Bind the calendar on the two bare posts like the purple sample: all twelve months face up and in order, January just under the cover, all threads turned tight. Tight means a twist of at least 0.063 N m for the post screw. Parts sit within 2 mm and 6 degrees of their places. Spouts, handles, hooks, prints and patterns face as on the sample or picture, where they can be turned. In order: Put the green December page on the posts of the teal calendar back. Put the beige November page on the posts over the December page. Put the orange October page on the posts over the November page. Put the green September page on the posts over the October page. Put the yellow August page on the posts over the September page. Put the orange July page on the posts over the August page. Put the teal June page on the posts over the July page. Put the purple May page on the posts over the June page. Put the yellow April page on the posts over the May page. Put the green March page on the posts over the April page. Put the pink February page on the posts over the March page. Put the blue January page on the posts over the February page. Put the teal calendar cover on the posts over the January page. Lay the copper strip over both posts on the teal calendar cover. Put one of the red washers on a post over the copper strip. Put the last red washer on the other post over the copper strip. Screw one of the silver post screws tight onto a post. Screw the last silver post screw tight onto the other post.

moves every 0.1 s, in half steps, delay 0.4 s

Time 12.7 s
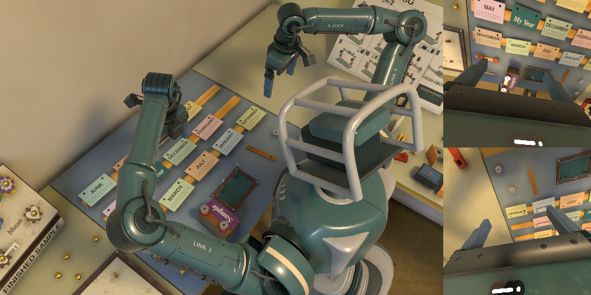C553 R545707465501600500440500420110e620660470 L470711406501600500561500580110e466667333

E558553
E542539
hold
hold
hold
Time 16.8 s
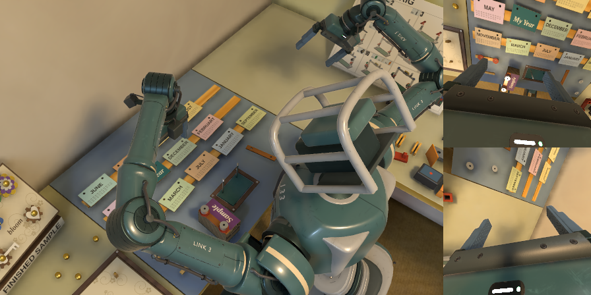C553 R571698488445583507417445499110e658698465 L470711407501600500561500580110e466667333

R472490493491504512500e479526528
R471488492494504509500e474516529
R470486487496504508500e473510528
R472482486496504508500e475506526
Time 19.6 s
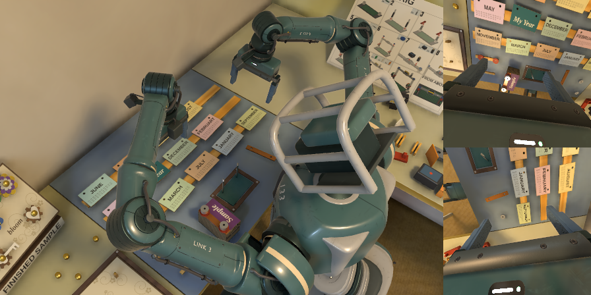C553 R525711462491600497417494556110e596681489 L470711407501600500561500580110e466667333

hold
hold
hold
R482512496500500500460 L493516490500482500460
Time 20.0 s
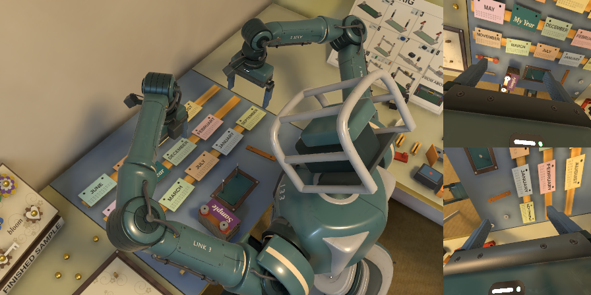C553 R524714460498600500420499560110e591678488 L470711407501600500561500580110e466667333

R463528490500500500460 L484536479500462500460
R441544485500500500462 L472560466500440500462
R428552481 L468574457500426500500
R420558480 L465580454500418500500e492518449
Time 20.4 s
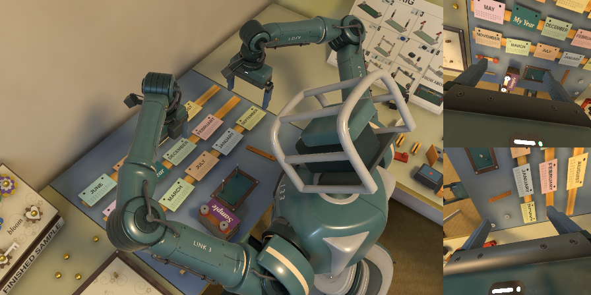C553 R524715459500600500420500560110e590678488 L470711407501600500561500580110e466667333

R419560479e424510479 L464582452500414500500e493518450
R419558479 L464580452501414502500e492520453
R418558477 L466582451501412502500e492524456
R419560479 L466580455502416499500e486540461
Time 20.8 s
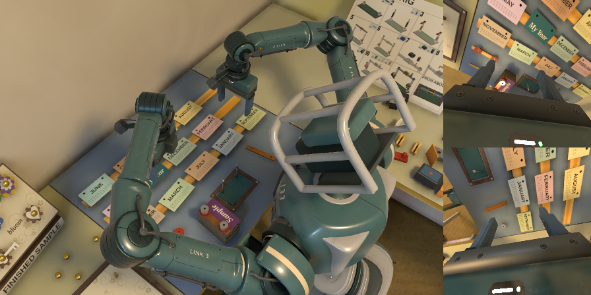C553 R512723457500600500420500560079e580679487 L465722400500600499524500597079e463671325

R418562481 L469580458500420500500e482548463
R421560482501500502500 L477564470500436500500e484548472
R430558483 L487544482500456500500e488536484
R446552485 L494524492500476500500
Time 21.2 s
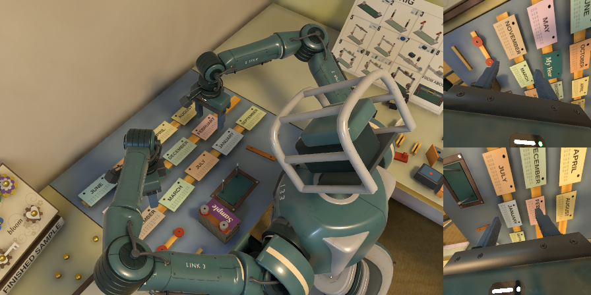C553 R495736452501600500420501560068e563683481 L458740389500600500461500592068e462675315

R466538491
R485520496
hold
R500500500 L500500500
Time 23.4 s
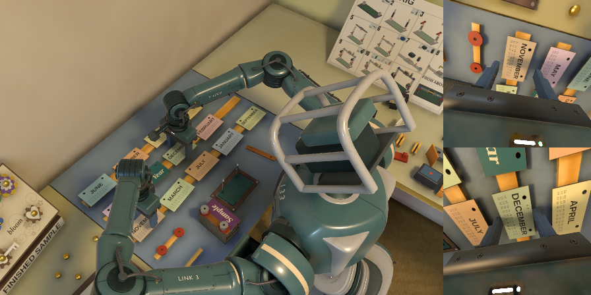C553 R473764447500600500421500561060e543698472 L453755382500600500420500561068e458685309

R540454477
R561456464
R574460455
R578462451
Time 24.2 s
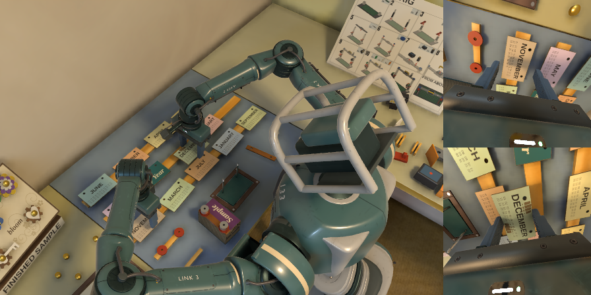C553 R485753440500600501421499561057e550690476 L453755382501600500420500561068e458685309

R581474451499500498500
R578482454e526474501
R558498464e514482499
R536512478e504494499
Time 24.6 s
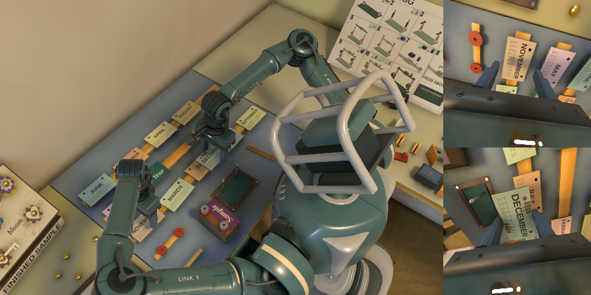C553 R502745429499600501421499561057e558683478 L453755382501600500420501561068e458685309

R517512490
R505504496
hold
hold
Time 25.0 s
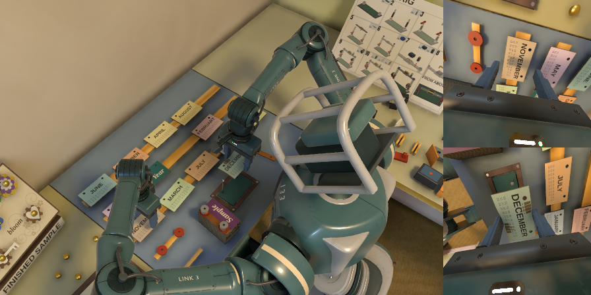C553 R518742420500600501421499561057e563677479 L453755382500600500420500561068e458685309

hold
R492500489
R483502478
R482510479
R488518487
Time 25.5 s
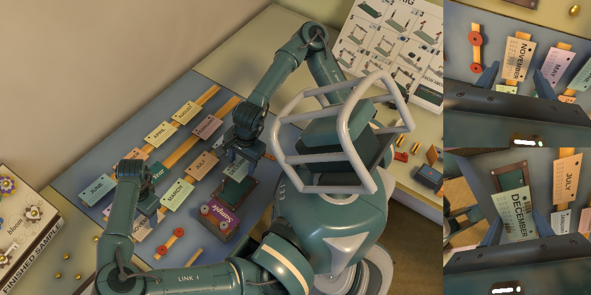C553 R520743419500600501421500561057e563677478 L453755382500600500420500561068e458685309

R495520494499500498500
R499518498
R500514500
R500512500
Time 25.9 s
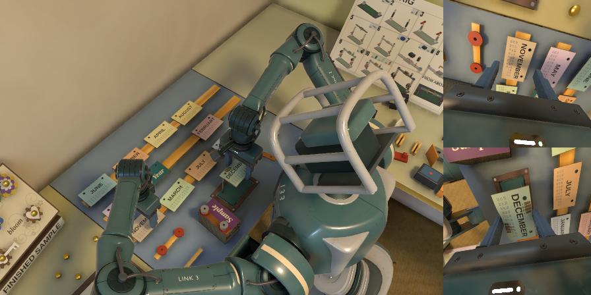C553 R517744415500600501421500561057e559677476 L453755382500600500420500561068e458685309

R500508500
hold
hold
hold
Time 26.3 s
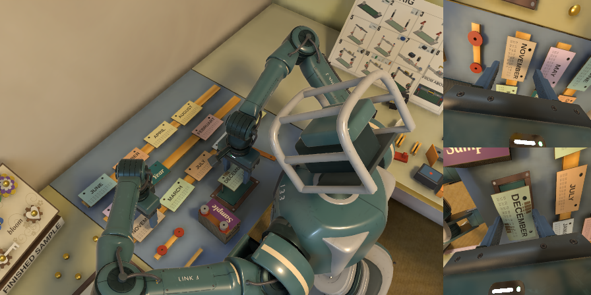C553 R517748415501600500421501561057e557679476 L453755382500600500420500561068e458685309

R500522500 L500518500
R500544500 L501536502
R500554500 L501546502
R500554500 L502542499
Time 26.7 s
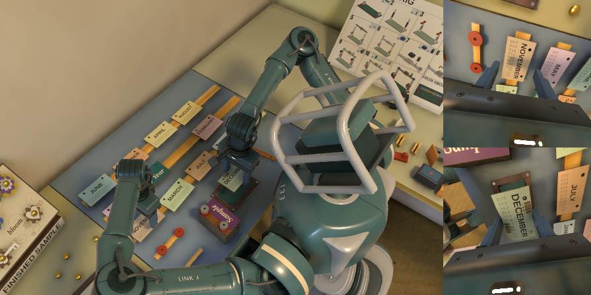C553 R517749415501600500421501561057e556680476 L453755382500600500420500561068e458685309

R502546499e486514498 L502526499
R502536499
R500518500
R500506500
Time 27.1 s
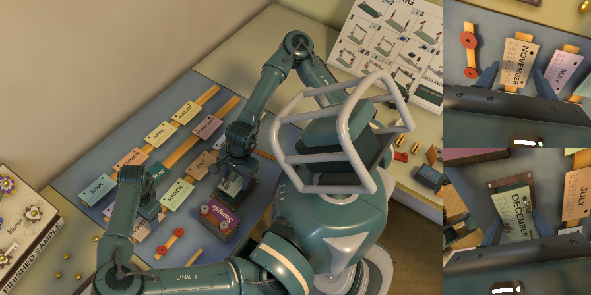C553 R516758415501600500421501561057e554683476 L453763382501600500420501560068e457688310

hold
R500500500
R500500500500500500510 L500500500501500502491
hold
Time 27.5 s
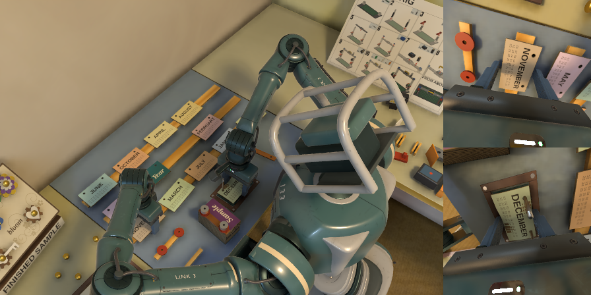C553 R517764415501600500421501561057e552686476 L453765382500600500420500560068e456689311

L500500500500500500500
hold
L500500500500500500497
hold
hold
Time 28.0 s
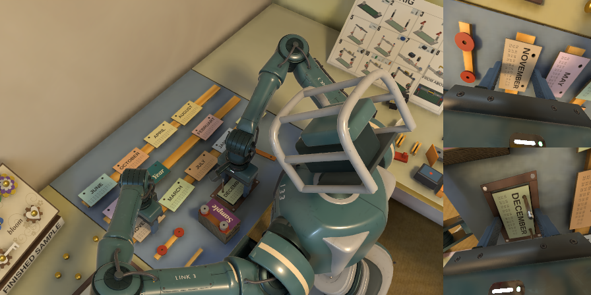C553 R517764414501600500421501561067e552686476 L453765382500600500420500560060e456689310

R501480504 L501478502
R504460515 L508456504
R509454546 L532438513
R515462576 L556436525e513460520
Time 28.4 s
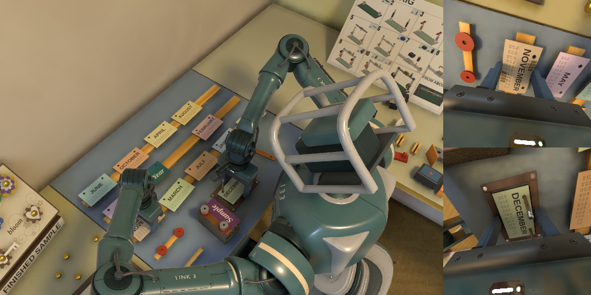C553 R517764414501600500421501561067e552686476 L453765382500600500420500560057e456689310

R521474597 L576442535e514454535
R521490602 L586458538e511458544
R523498603 L590468540e510462553
R521502604 L593476540e513464558
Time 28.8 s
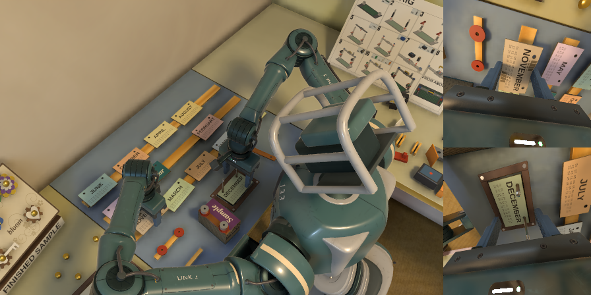C553 R518757421501600500421501561067e557684479 L458755384500600501420500560057e457686310

R521502604 L594478542e517464562
R521502604 L594478542e523464568
R523504603503500500500 L594478542e527464570
R523504603 L594482542e531468572
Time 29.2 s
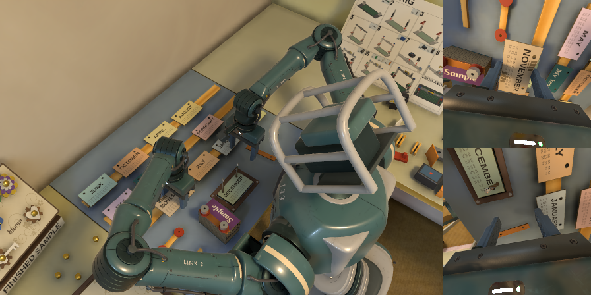C553 R523754443501600499421501561067e577687489 L476746393499600500420500560057e460676319

R520506600 L591490541e533472573
R518510594 L586502538e534480572
R515514574 L564518529e526492558
R510516547502500499500 L534530515e512502536
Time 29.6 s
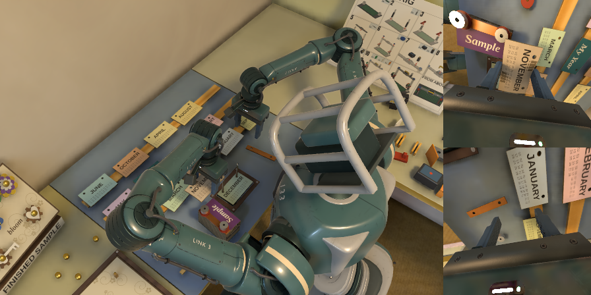C553 R528755465500600500420500561067e594692494 L496741402499600500420499560057e465668334

R504510522 L512522506e503504518
R500504507 Le498502504
hold
hold
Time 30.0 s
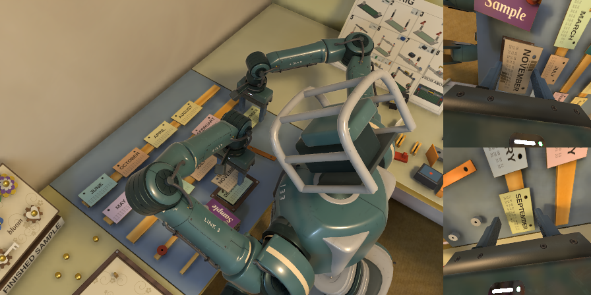C553 R531758483500600500420500561067e604697494 L512743409499600500420499560057e472664349

hold
hold
hold
R499498498
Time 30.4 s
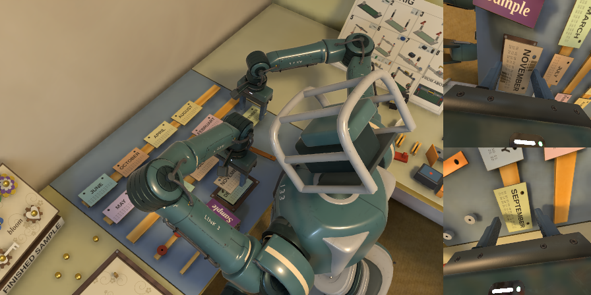C553 R532759485501600500421500561067e605697495 L513745409500600500420500560057e473664351

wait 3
L508500511499500498500
L515500524
L514508522
L509518516
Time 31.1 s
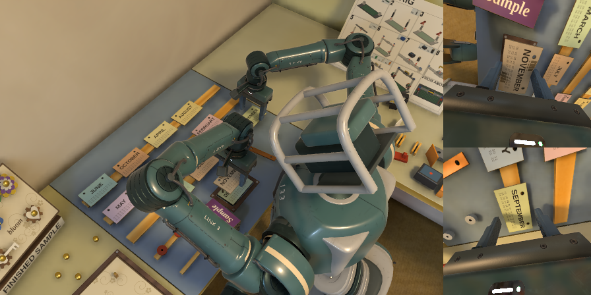C553 R531758485501600500421500561067e605697495 L513745409500600500420500560057e473664351

L503522508
L501518502
L500514500
L500514500
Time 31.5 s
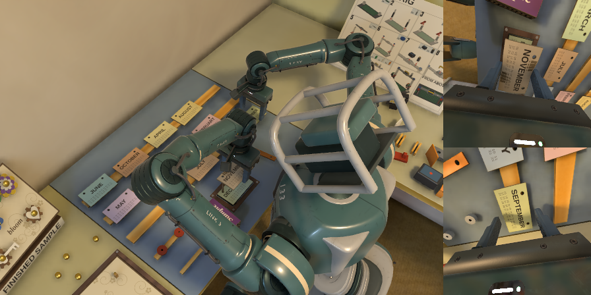C553 R531758485501600500421500561067e605697495 L516746413500600499420501560057e474665355

hold
hold
hold
L500520500
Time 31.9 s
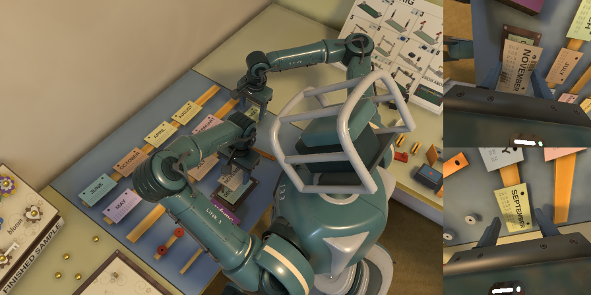C553 R531758485501600500421500561067e605697495 L516750414500600499420501560057e474666358

L500540500
L500550500e500514520
L500548500e502512519
L500542500e500514517
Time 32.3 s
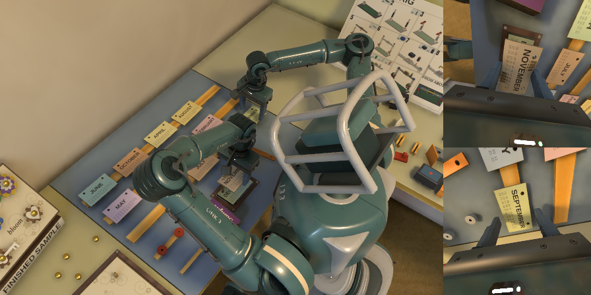C553 R531758485501600500421500561067e605697495 L516751414500600500420500560057e474667358

L500532500e501510514
R500500500 L500518500
hold
hold
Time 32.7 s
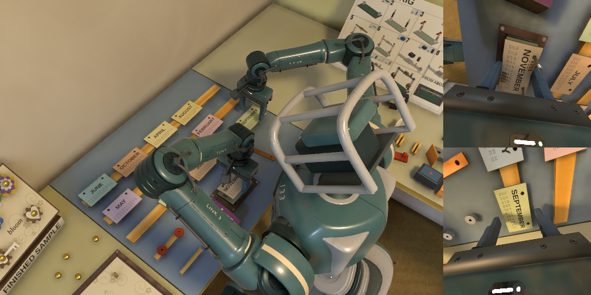C553 R531758485501600500421500561067e605697495 L516761413500600499420501560057e474670362

hold
L500500500500500500511
hold
hold
hold
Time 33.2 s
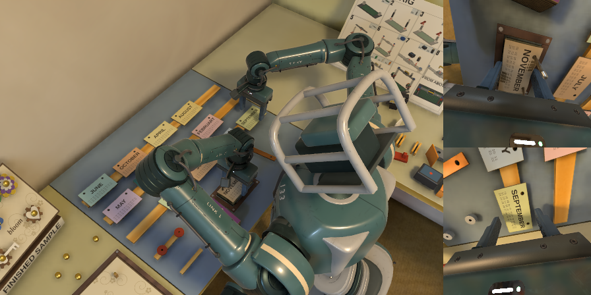C553 R531758485501600500421500561067e605697495 L516764413500600499420501560057e474671364

L498486501
L497462500
L487436502
L469416508
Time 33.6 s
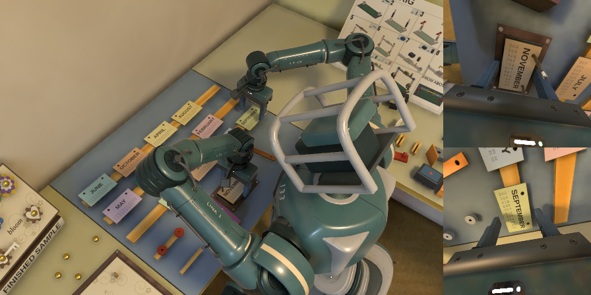C553 R531758485501600500421500561067e605697495 L516764413500600499420501560068e474671364

L442422516
L414448522
L398482527e475520476
L390504530e475526486
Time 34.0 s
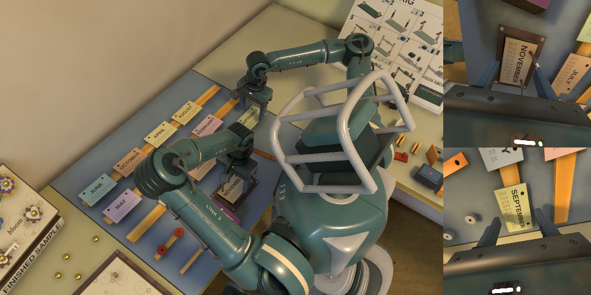C553 R531758485501600500421500561067e605697495 L515757414500600500420500560068e473669360

L392516529e476532495
L389522529e477536502
L392522529e480536507
L392520529e485536514
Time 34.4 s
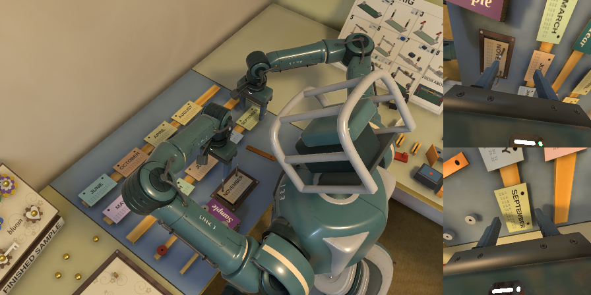C553 R531758485501600500421500561067e605697495 L498745418501600500420501560068e469670352

L393522528
L393522531
L393522531
L394524529
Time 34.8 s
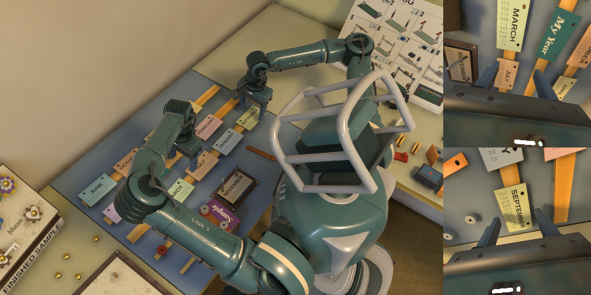C553 R531758485501600500421500561067e605697495 L474749425501600499420501560068e464677353

L411526525
L436528518
L464522512
L486510508
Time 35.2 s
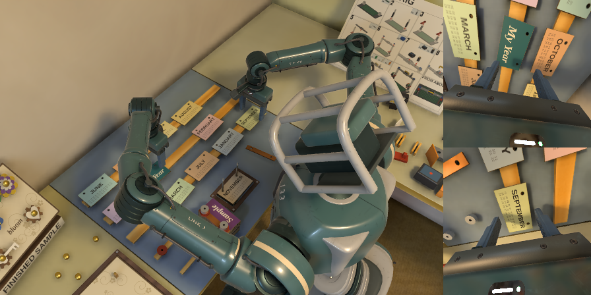C553 R531758485501600500421500561067e605697495 L451754431501600499420501560068e462687358

hold
hold
L500500500
L500510500
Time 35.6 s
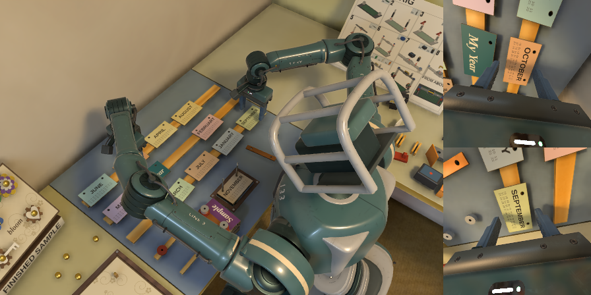C553 R531758485501600500421500561067e605697495 L436759434501600499420501560068e462695365

L498530501
L497534500
L497518500
L500504500
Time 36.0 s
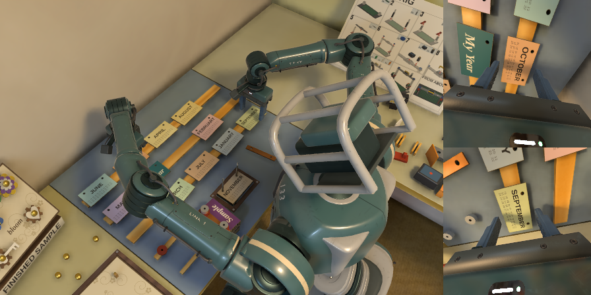C553 R531758485501600500421500561067e605697495 L436760435501600500420501560068e463696366

hold
hold
L500500500500500500491
hold
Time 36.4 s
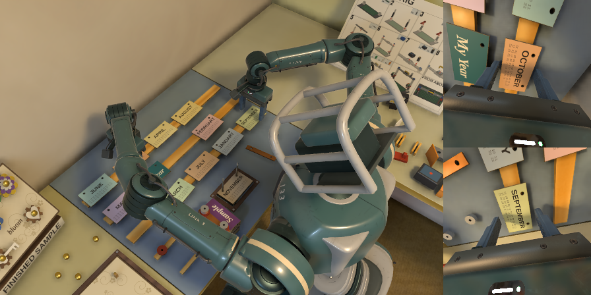C553 R531758485501600500421500561067e605697495 L435765435501600500420501560068e462698366

hold
hold
hold
hold
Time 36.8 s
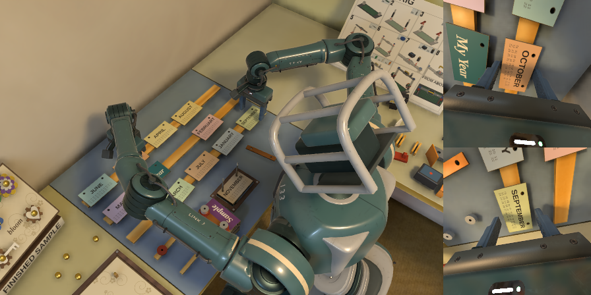C553 R531758485501600500421500561067e605697495 L435765435500600500420501560061e462698366

L506480498
L519460496
L549450488e500450473
L577456479
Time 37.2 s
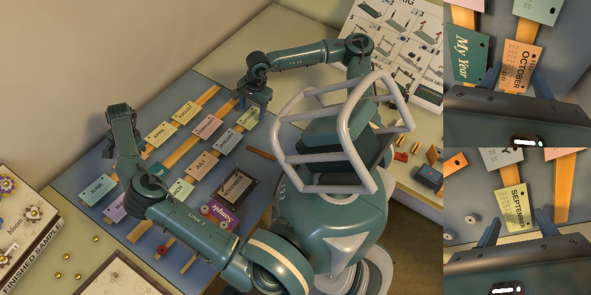C553 R531758485501600500421500561067e605697495 L435765435500600500420501560059e462698366

L592466473
L600474473
L602478473
L604480472
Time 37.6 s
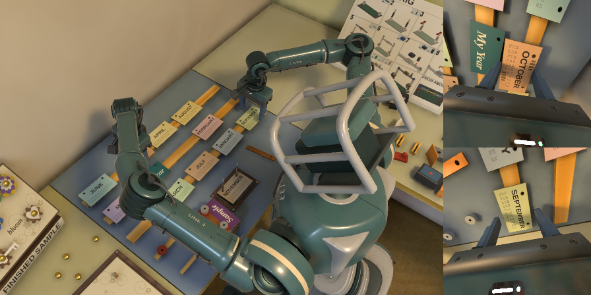C553 R531759485501600500421500561067e605697495 L443757433500600500420500561059e462692363

L604480472e512460483
L602482473e517460490
L602482473e519464496
L602482473e520468497
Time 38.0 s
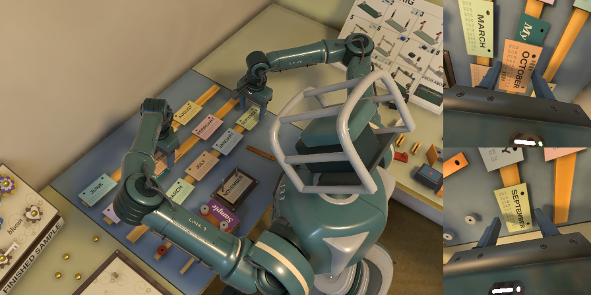C553 R531758485501600500421500561067e605697495 L464751427500600500420500560059e462682355

L601480474e524468502
L602482473e528468507
L602486473e528468511
L595492473e529472516
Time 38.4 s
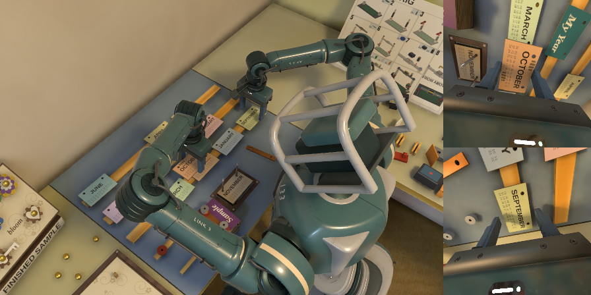C553 R531759485501600500421500561067e605697495 L486747421500600500420500560059e465674352

L568506481e520484517
L540520490e510496517
L518522497e504504512
L504518499e499506506
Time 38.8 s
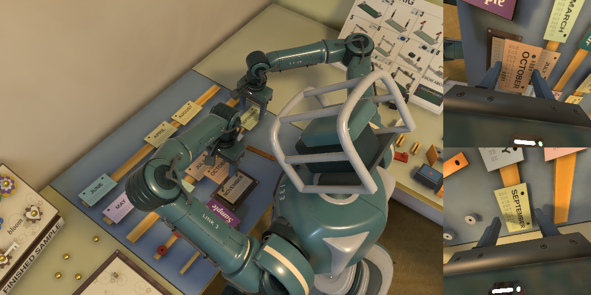C553 R531758485501600500421500561067e605697495 L508744415500600500420500560059e471667353

L498514501e498506504
L498514501e496504505
Le497502502
hold
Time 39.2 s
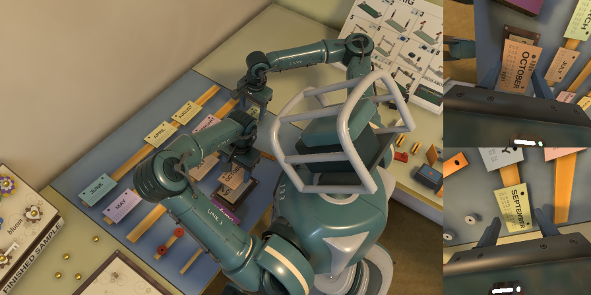C553 R531759485501600500421500561067e605697495 L516747413500600499420500560059e475665357

hold
hold
R500520497 L500520500
R501538494500502500500 L500540500
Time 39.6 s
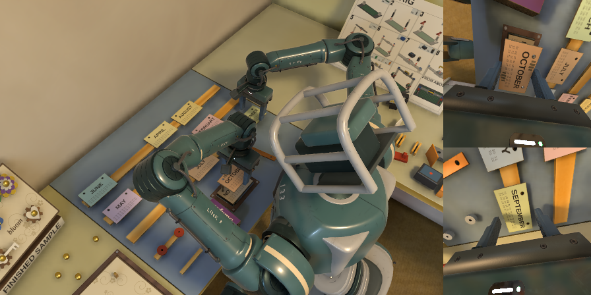C553 R531758485501600500421500561067e605697495 L516749413500600499420501560059e474666358

R501532494 L500550500
L500550500
L500544500
L500534500
L500518500
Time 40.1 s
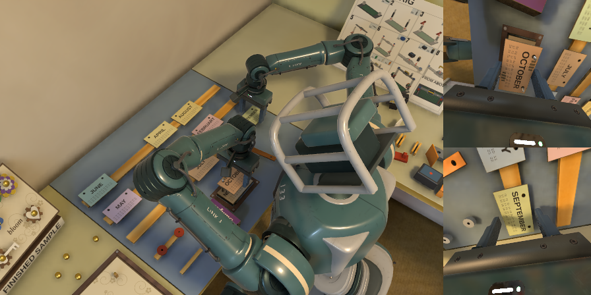C553 R532762484501600500421500561067e604699495 L516753413500600499420501560059e474667359

hold
L500500500
hold
R500500500500500500491 L500500500500500500508
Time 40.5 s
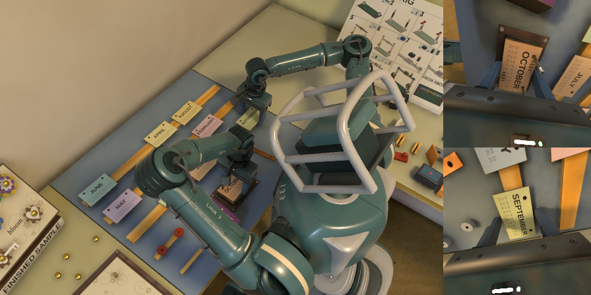C553 R531764484501600500421500561067e604699495 L516763413500600499420501560059e474671363

hold
hold
hold
hold
hold
